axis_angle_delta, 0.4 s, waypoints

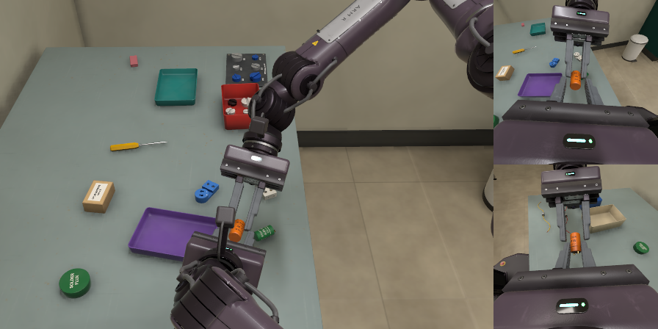R 438 -288 961, 41 75 -52, 90 -40 14, 20. L 451 -258 963, -30 -83 -46, -91 40 -13, 36. Camera 533 277 1606, -14 -73 -67, -98 19 0

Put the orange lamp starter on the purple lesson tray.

right position: 0.2 -2.5 -0.7; rotation: -0.30 0.50 -0.81 2.5; gripper: 0.0
left position: 0.5 1.3 0.4; rotation: -0.82 0.57 0.00 0.1
